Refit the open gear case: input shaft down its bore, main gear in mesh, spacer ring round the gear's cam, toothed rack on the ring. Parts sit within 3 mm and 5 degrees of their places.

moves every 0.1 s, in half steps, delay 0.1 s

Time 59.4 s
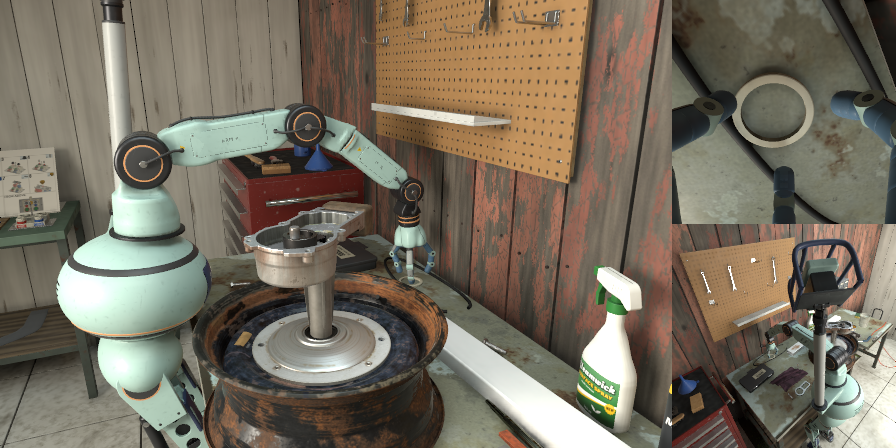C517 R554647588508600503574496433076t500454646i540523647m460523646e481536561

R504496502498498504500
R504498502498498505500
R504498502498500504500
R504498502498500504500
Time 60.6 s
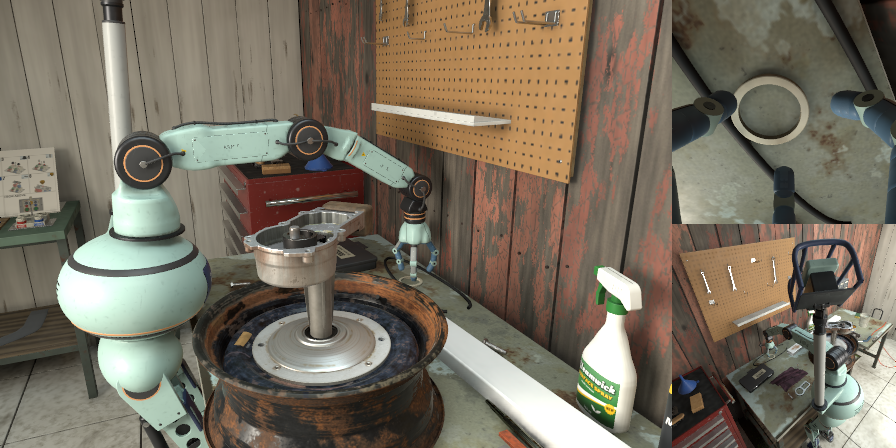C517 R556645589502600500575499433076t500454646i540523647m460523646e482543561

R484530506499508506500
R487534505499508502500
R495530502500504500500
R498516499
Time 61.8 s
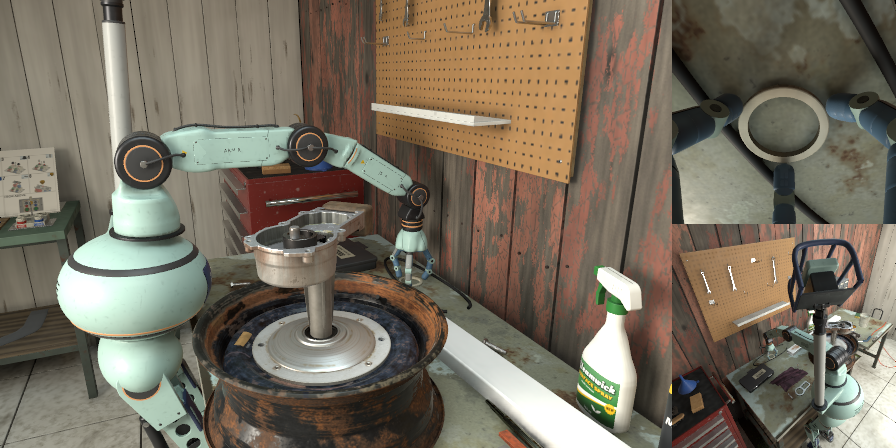C517 R553651590500600500571500430067t500459647i536521646m464521646e482547562

Rt500505500m504498500
Rt500505500i496497500m504498500
Rt500505500i496498500m499500500
Rt500505500i496498500
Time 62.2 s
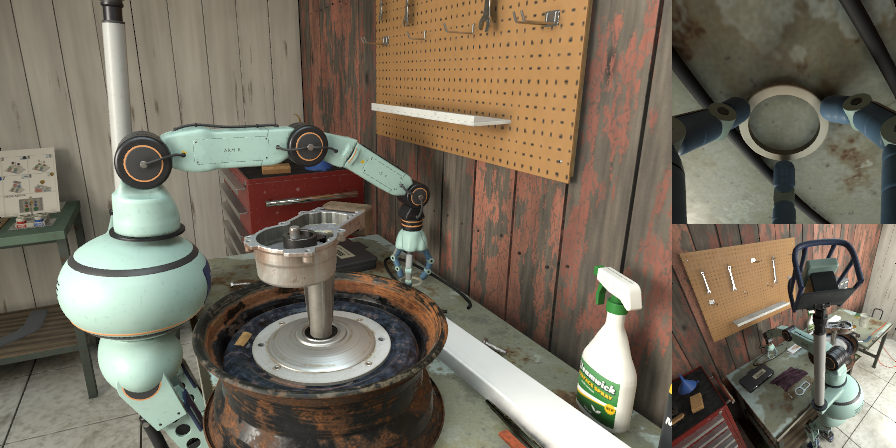C517 R553651590500600500571500430057t500466647i532518646m467519646e482547562

Rt500505500i496498500
Rt500505500i496498500
Rt500499500i496498500
Rt500509497i488493496m512493497
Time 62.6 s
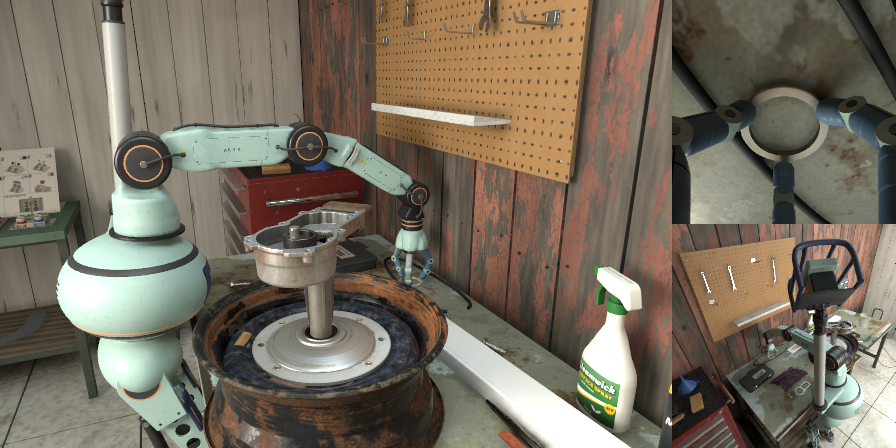C517 R553651590500600500571500430054t500469647i529518647m465520646e482547562

R500496500t500519492i476486489m525486491
R500486500t500528487i468481482m535480484
R500464500
R497446497
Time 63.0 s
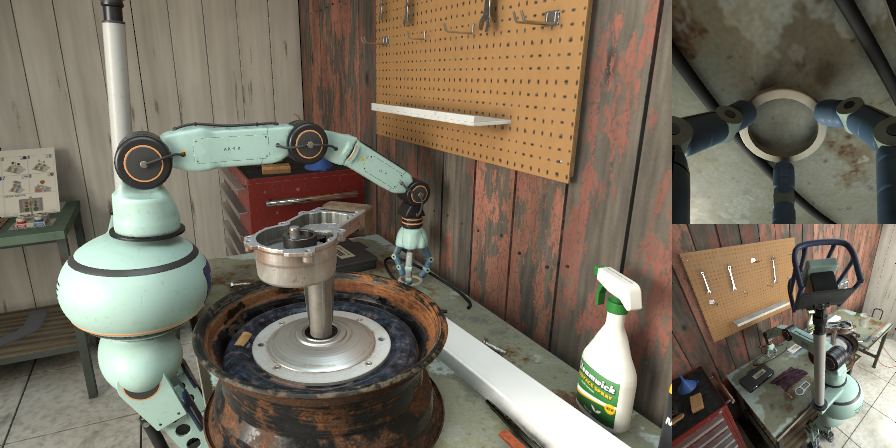C517 R553647590500600500571500430053t500469646i528517646m466520646e481543562

R489424486500498500500
R479410473499496502500
R464410458499492502500
R453420444499490502500
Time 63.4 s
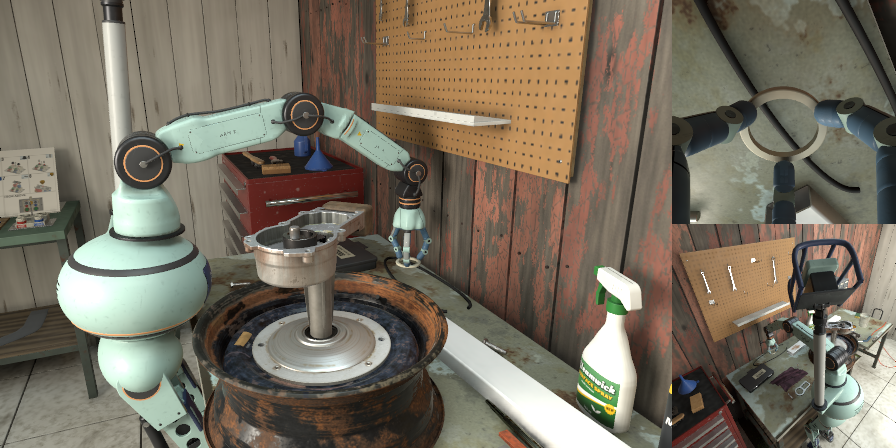C517 R549629584500600500574500432053t500469646i528517646m466520647e478521559

R449428438499490502500
R446430434499488502500
R447432432499488502500
R446432434499488502500
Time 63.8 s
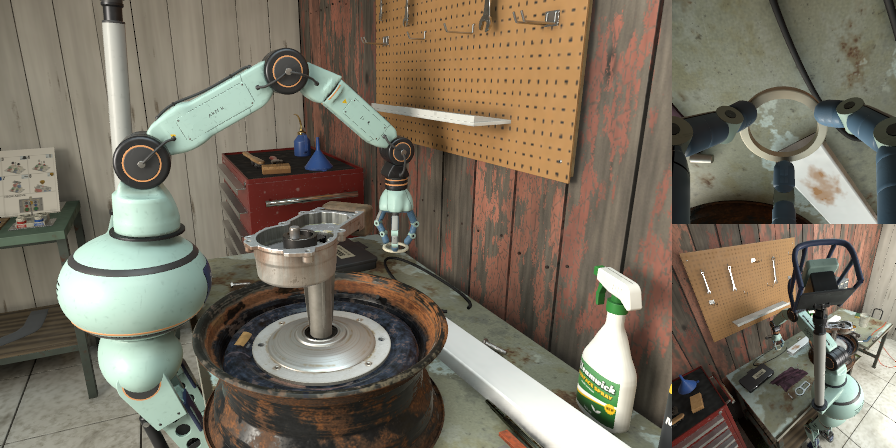C517 R538614570500600501579500439053t500469646i528517646m466520647e470499551

R446430434499488502500
R446430434499490502500
R446432434499490502500
R446432434499488502500
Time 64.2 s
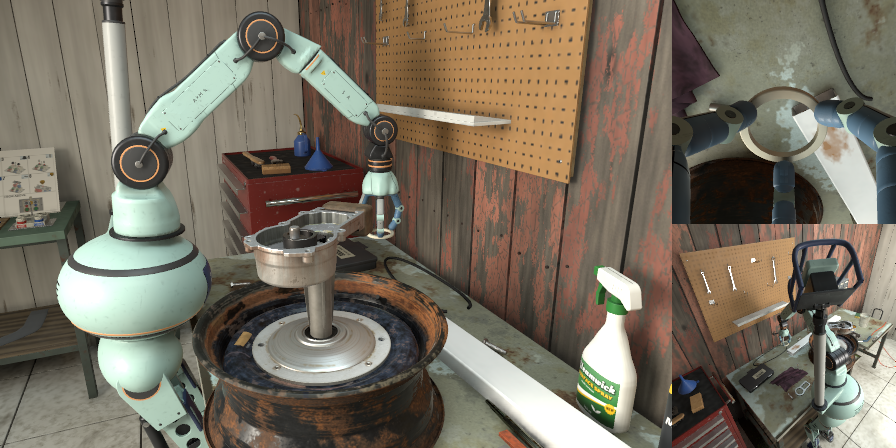C517 R526599556500600501584500446053t500469646i528517646m466520647e458481543

R446432434499488502500
R446432434499488502500
R448432435498488504500
R448432435498490504500
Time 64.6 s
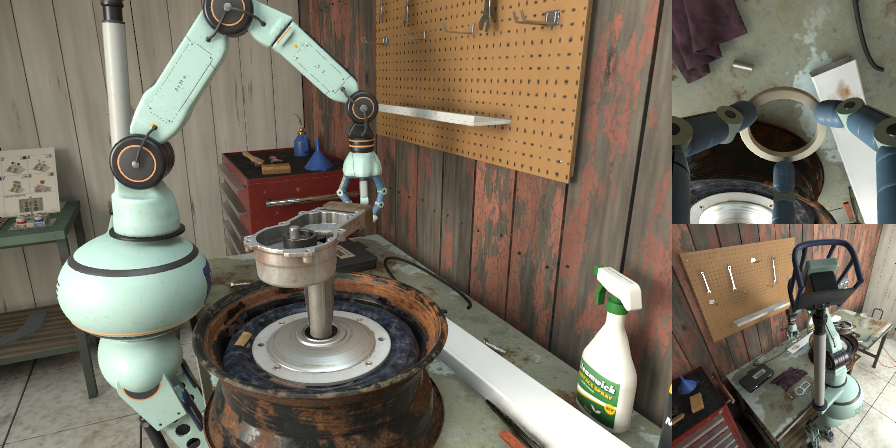C517 R515584542500600501589500454053t500469646i528517646m466520647e444469535

R448432435499488502500
R446432434499488502500
R448432430499488502500
R451434429499488502500
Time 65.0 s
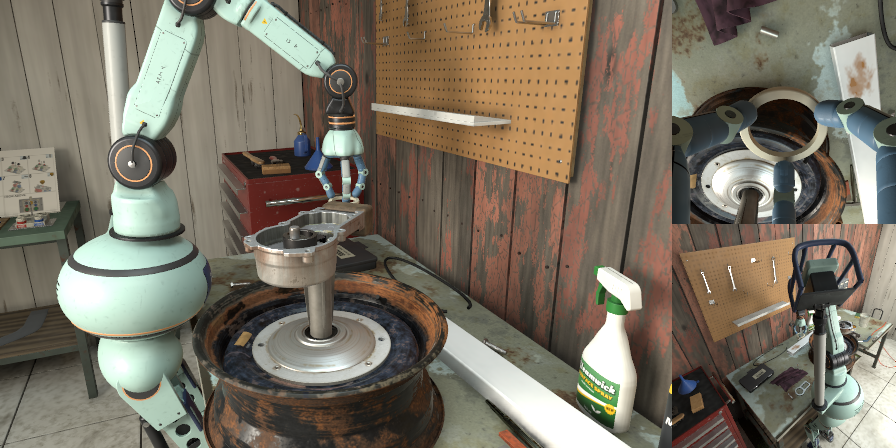C517 R503569527500600501592500462053t500469646i528517646m466520647e428461530

R452434428499488502500
R452436426499488502500
R456440423499488502500
R457442419499486502500
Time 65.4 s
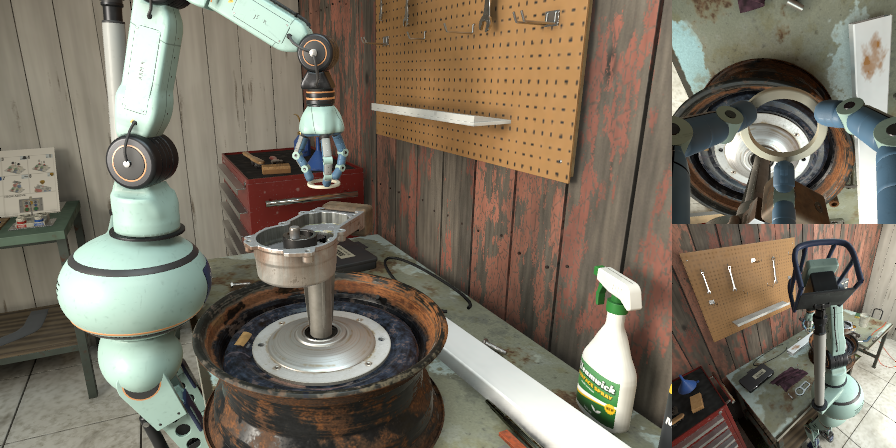C517 R493555511500600501596501470053t500469646i528517646m466520647e415457528

R462446415497486501500
R465450412497486501500
R470456407499486502500
R475464399499486502500
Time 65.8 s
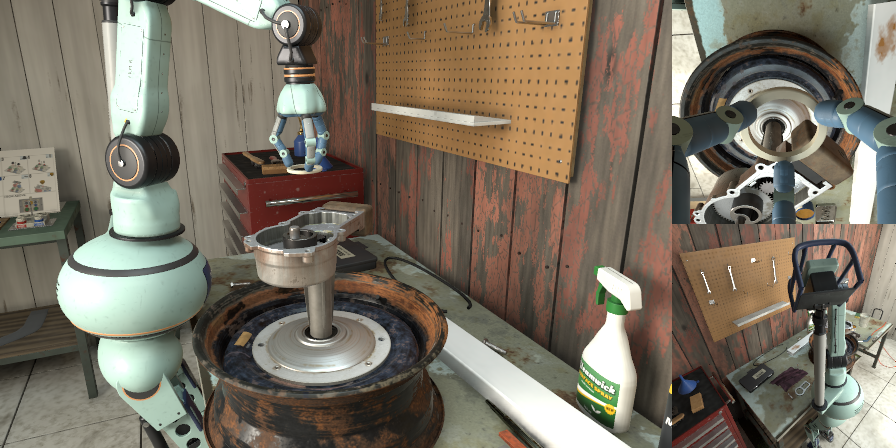C517 R485544492500600501598501481053t500469646i528517646m466520647e409455527

R486476395497486501500
R494488392497484501500
R506502391499486502500
R515514390499486502500
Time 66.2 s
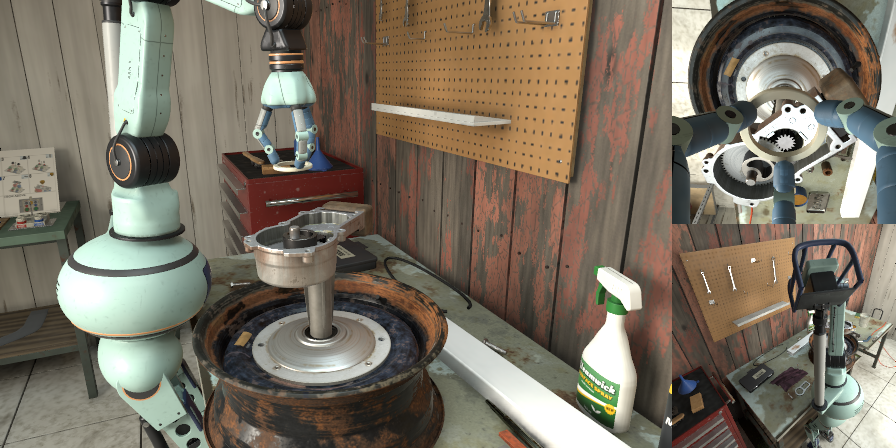C517 R483541469499600501600501492053t500469646i528517646m466520647e416457520

R520518393497486501500
R520522393498488499500
R519532399498488499500
R516542411498488499500
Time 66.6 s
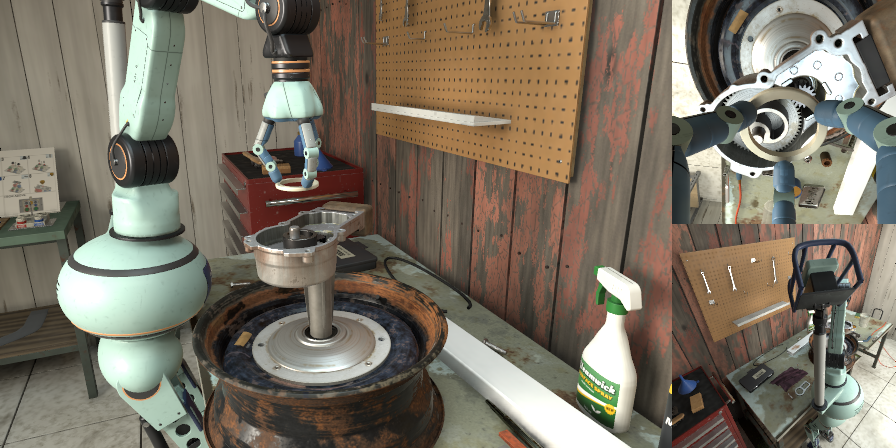C517 R487546447499600501600501501053t500469646i528517646m466520647e426463506

R511550441
R505550474
R501532492
hold
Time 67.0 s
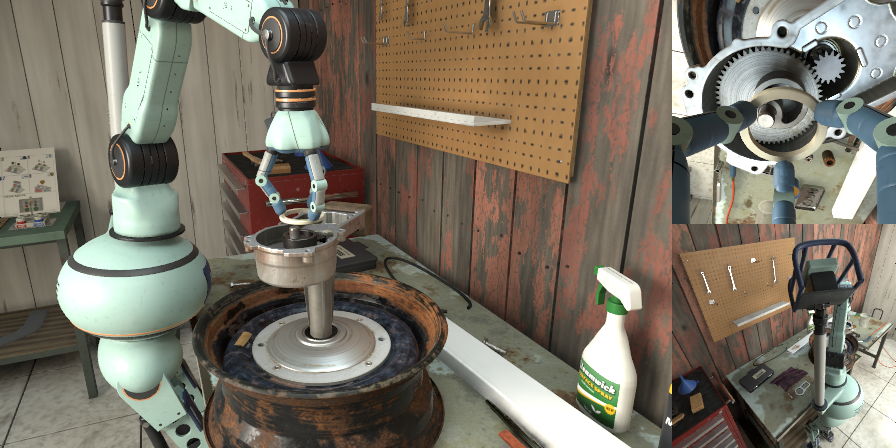C517 R488555439499600501600501505053t500469646i528517646m466520647e431467499

hold
hold
R498504499503498499500
R496508500505498498500
R492512499509500495500
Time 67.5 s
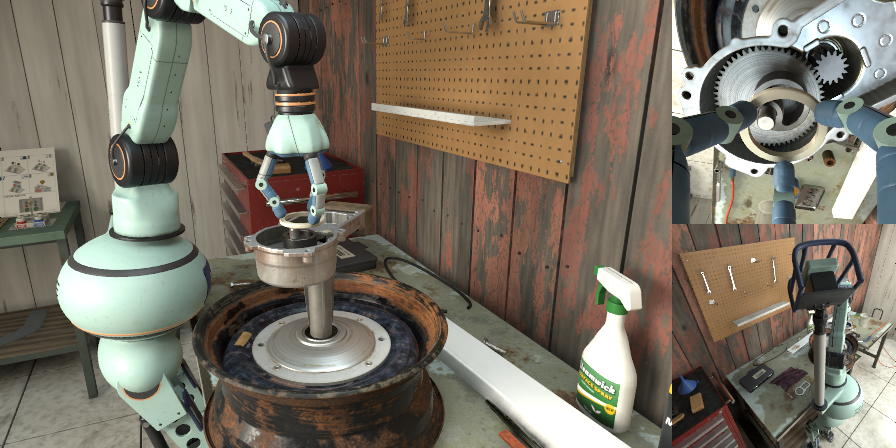C517 R488556439499600502600500505053t500469646i528517646m466520647e431467499

R492516499512502492500
R492518499511500494500
R494516499509500495500
R498514504503500499500
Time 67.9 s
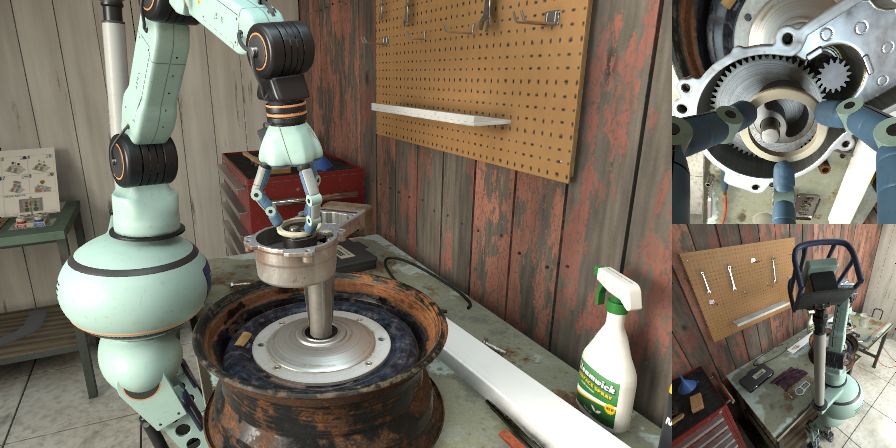C517 R486560439504599510600496505053t500469646i528517646m466520647e430468496

R501510507497500501500
R504506506491500505500
R502504505489500506500
R502506505489500506500
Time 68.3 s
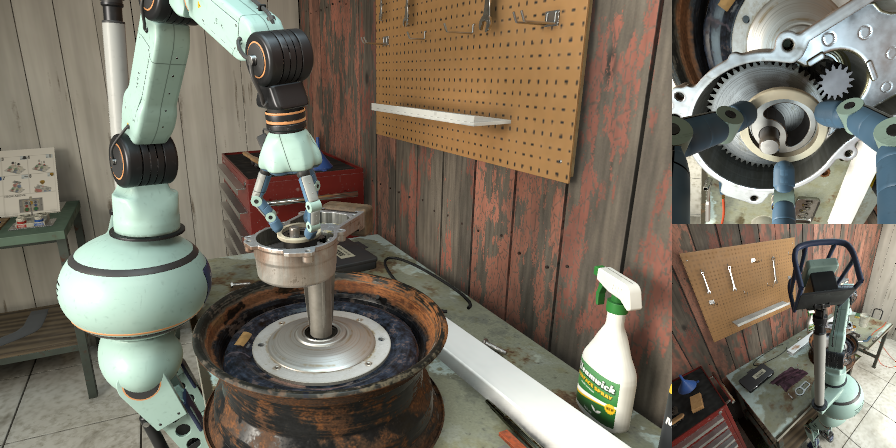C517 R487562440502600506600498505053t500469646i528518646m466520647e431468498

R501506503489500506500
R501514503
R500520500
R499524497
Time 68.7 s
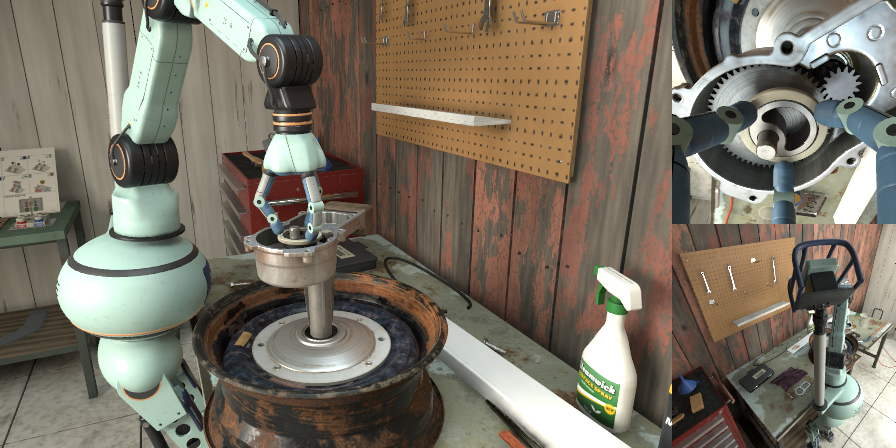C517 R487564440499600500600501505053t500469646i528518646m465520647e432468499

R499522497
R500512500
R500504500
hold
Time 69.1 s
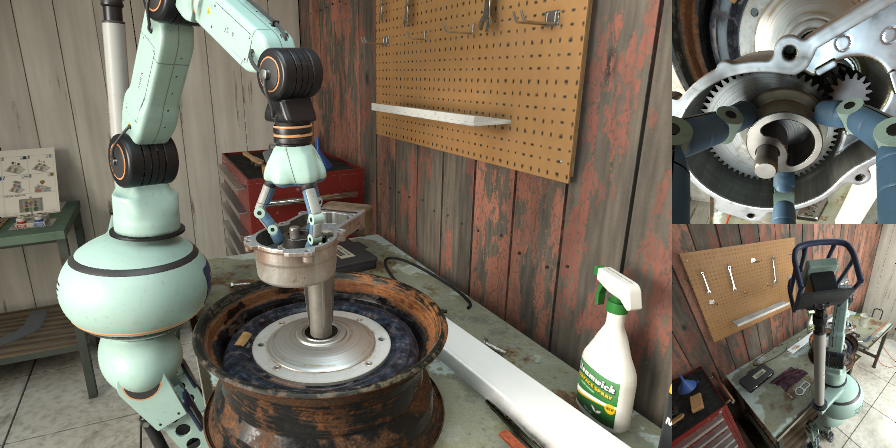C517 R487567440499600500600501505053t500470646i528517646m465520647e432468498

hold
Rt500523490i472482484m532481485
Rt500507497i487491494m517490494
Rt500489500i507503499m499500499
Rt500482501i514507500m492504500
Rt500479501i516509501m490506500
Rt500488501i512507501m489507501
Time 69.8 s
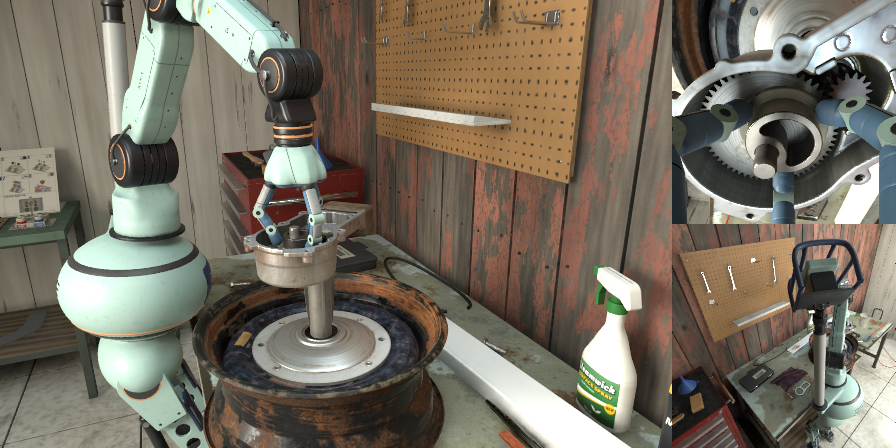C517 R487567440499600500600501505068t500458647i535521646m463521646e432468498

Rt500497500i505502500m496503500
Ri501500500
Rm502499500
Ri499500500
R500492500
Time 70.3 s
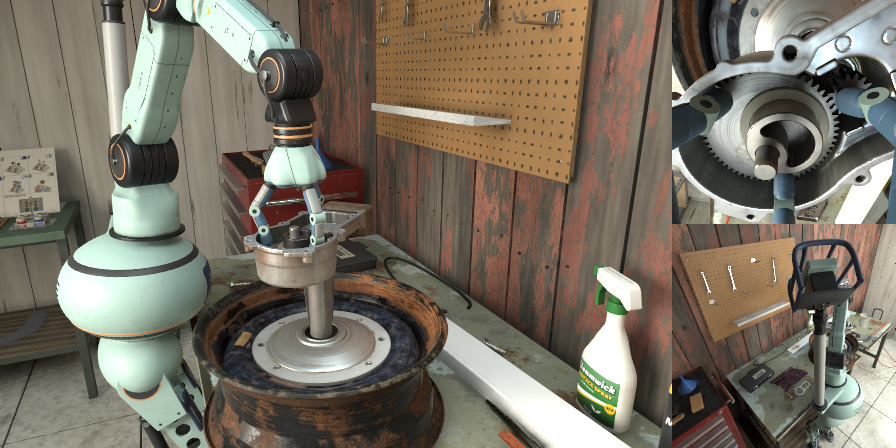C517 R487567440499600500600501505083t500451647i543525647m457525647e432468498

R500476500
R500456500
R500444500
R500446500
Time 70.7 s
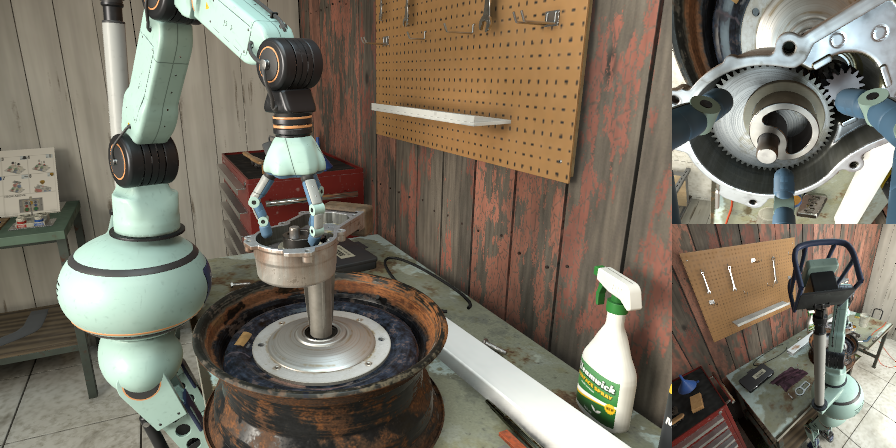C517 R487559440499600500600501505082t500451647i543525647m458525647e430467500

R500458500
R500472500
R500488500
hold
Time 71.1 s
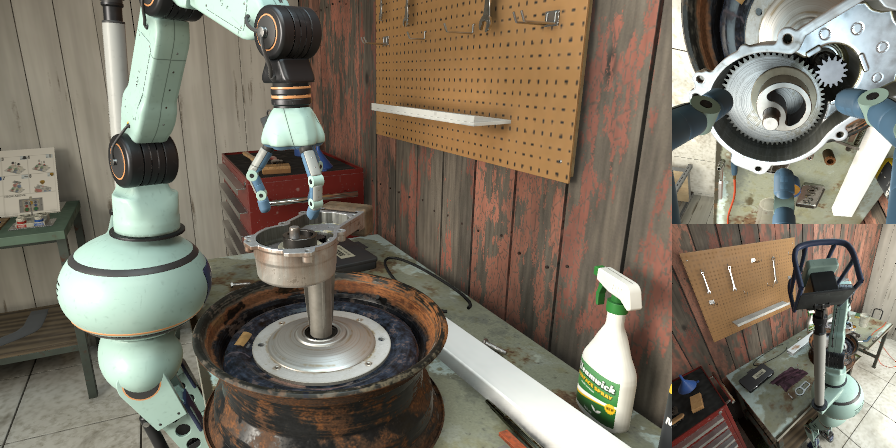C517 R487553440499600500600501505082t500451647i543525647m458525647e429466501

hold
B499500500
B494498500
B484494500
B472489500
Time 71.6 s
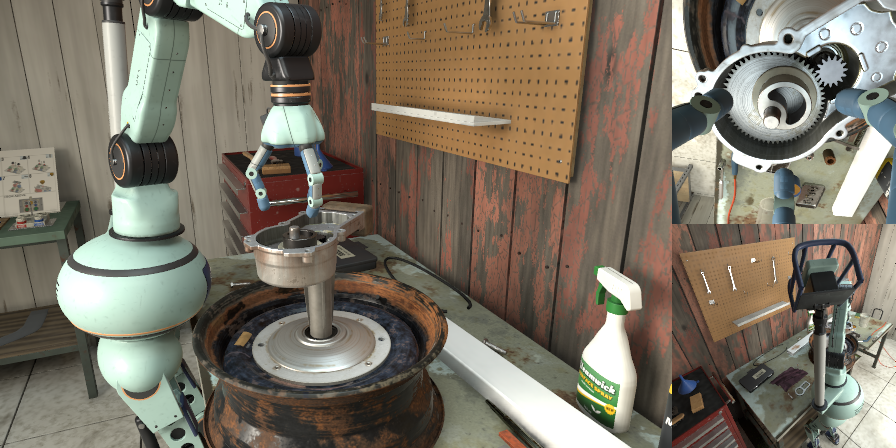C517 R486552440499600500600501505082t500451647i543525647m458525647e427466499

B461485500
B452483500
B446481499
B442479499
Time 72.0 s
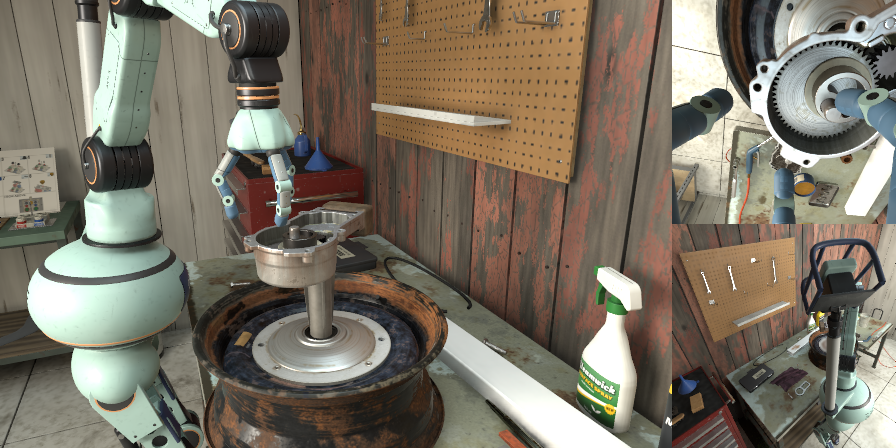C517 R471553426499600500600501505082t500451647i543525647m458525647e411466485

B440478500
B441478500
B444479500
B450481500
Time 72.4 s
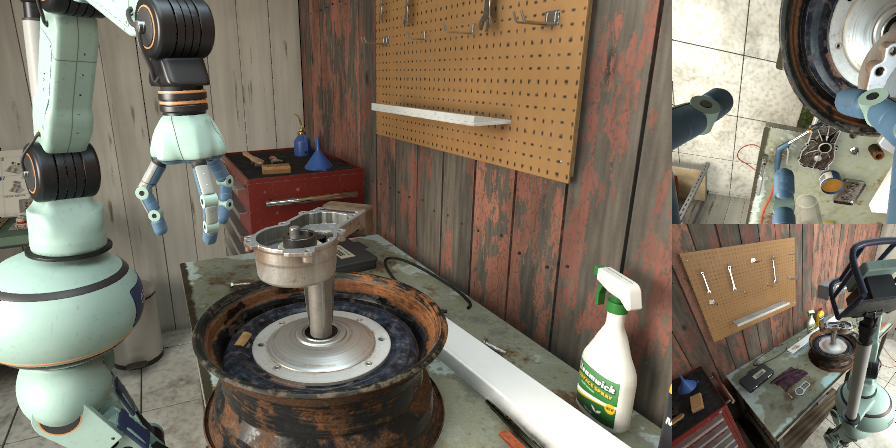C517 R449553408499600500600501505082t500451647i543525647m458525647e390466467

B457484500
B466488499
B477492499
B489496500
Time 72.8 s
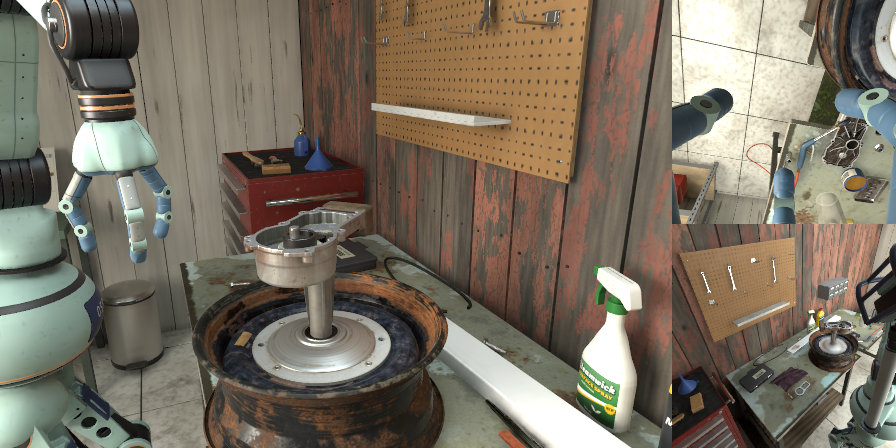C517 R435552395499600500600501505082t500451647i543525647m458525647e377466456

hold
hold
hold
hold
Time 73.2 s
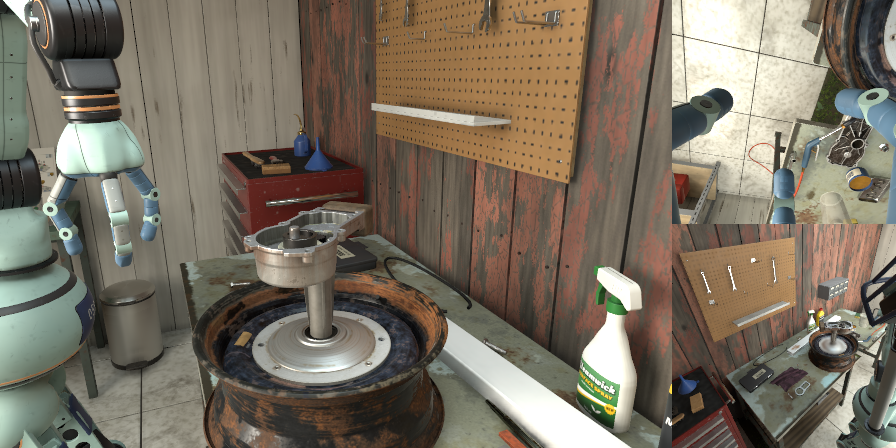C517 R435552395499600500600501505082t500451647i543525647m458525647e377466456

hold
hold
hold
R500512529
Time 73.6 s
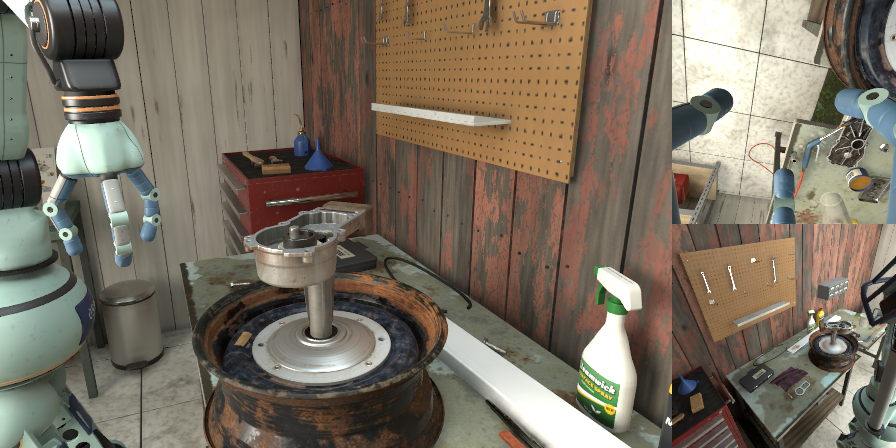C517 R434553395499600500600501505082t500451647i543525647m458525647e377466456

R498526558500502500500
R497536584
R498540596500502500500
R499542600
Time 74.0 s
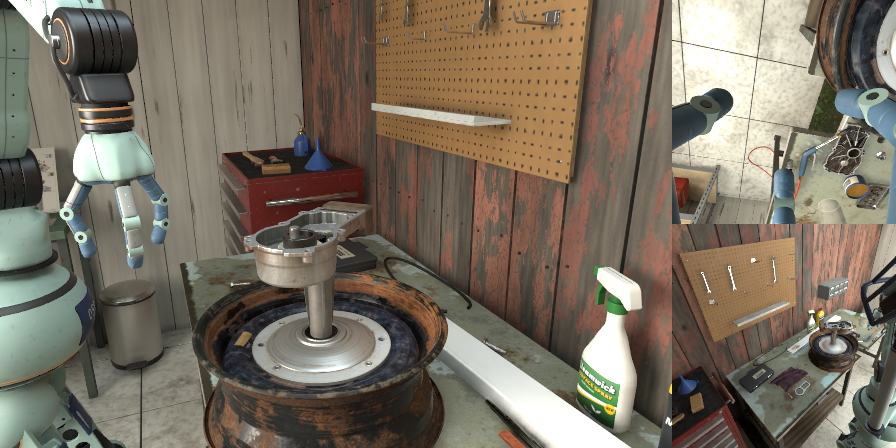C517 R434559409499600500600501504082t500451647i543525647m458525647e374462464

R498542602502502501500
R497544604502504501500
R498544602
R499544600501502498500
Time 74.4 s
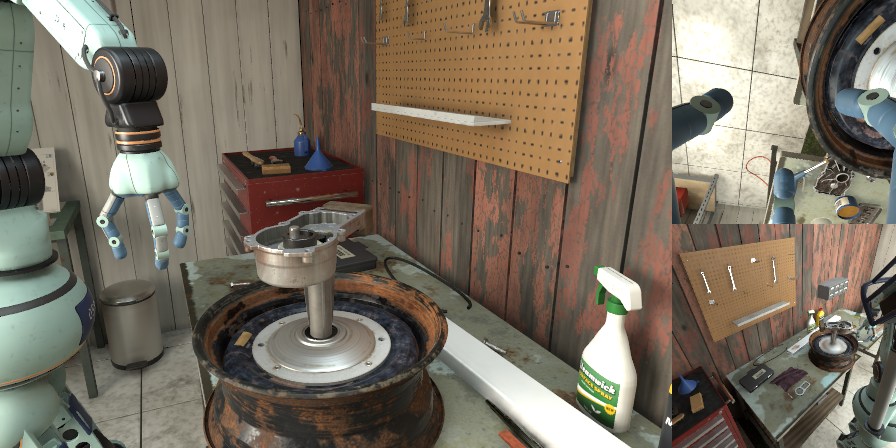C517 R434568431499600499600501501082t500451647i543525647m458525647e371460473

R498542602
R496542601503502499500
R498544602502502501500
R499544600502502501500
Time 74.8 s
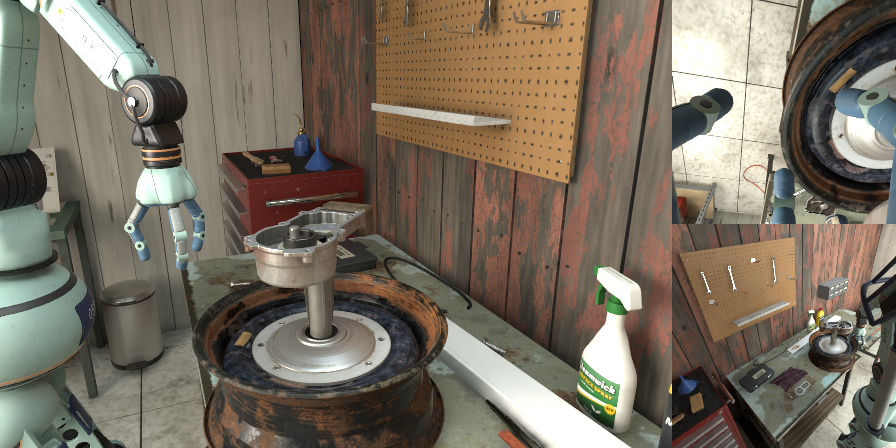C517 R433578453499600499600501500082t500451647i543525647m458525647e371459479

R499544600503502499500
R499542600503502499500
R500544603
R499544600502502501500
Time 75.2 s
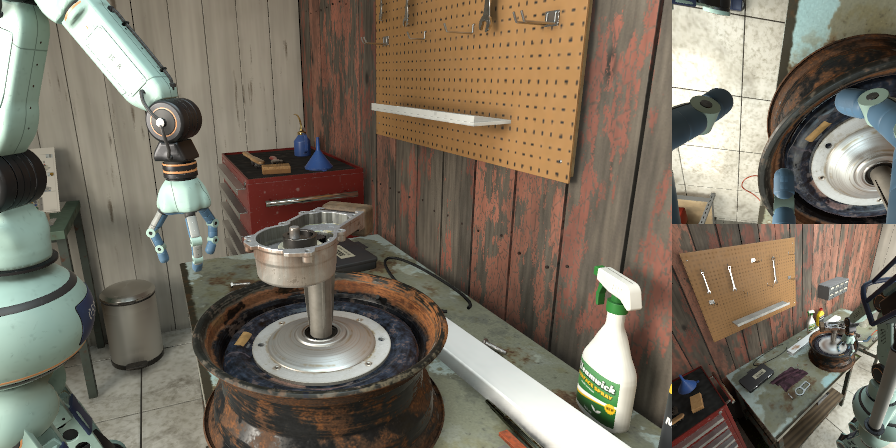C517 R432587476499600499600501499082t500451647i543525647m458525647e375460484

R500544603501504498500
R500544603
R498542602503502499500
R500542601
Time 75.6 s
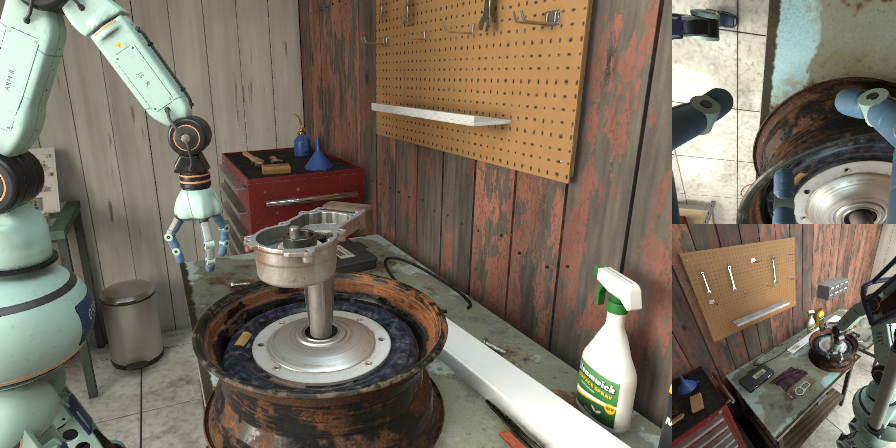C517 R432597498500600499600500497082t500451647i542525647m458525647e382464493

R500544601502502501500
R500544601502502501500
R501544604503502499500
R500544603503502499500
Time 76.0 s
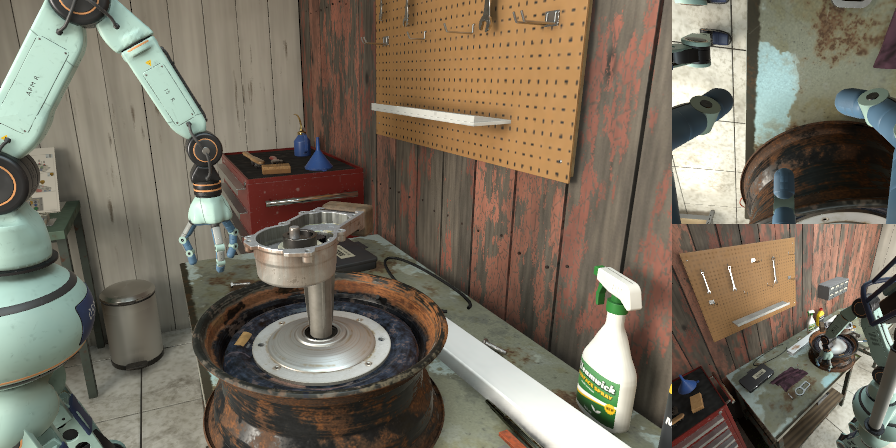C517 R431607521499600499600500495082t500451647i542525647m458525647e390471505

R500544603503502499500
R501544604502502501500
R502544602502502501500
R500544601503502499500
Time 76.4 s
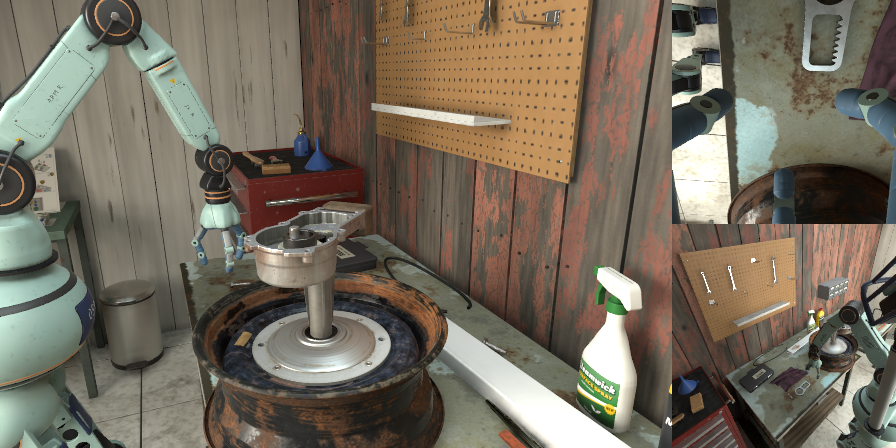C517 R431616543499600499600501493082t500451647i542525647m458525647e395480519

R500548601503502499500
R501560590503502499500
R503574572
R503574543
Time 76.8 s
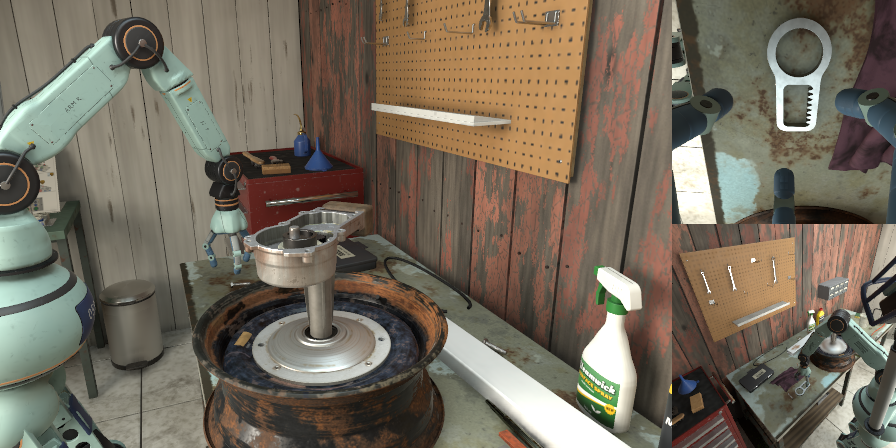C517 R430628564500600499600500492082t500451647i542525647m458525647e399493533

R503562519
R503536503
R501514498500502500500
hold
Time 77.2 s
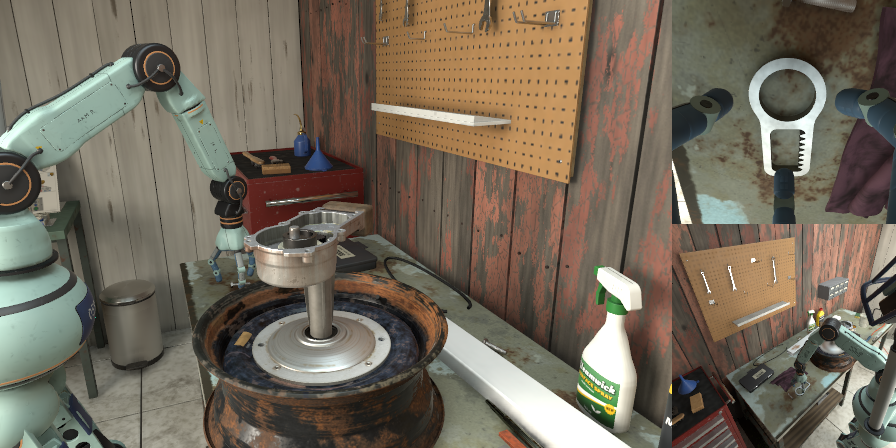C517 R431639568500600500600500491082t500451647i542525647m458525647e401500537

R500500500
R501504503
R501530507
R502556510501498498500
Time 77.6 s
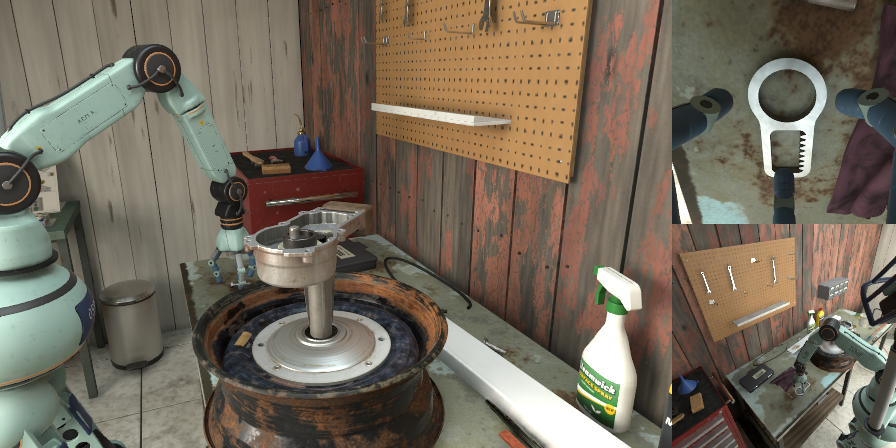C517 R431640568500600500600500491082t500451647i542525647m458525647e402502538

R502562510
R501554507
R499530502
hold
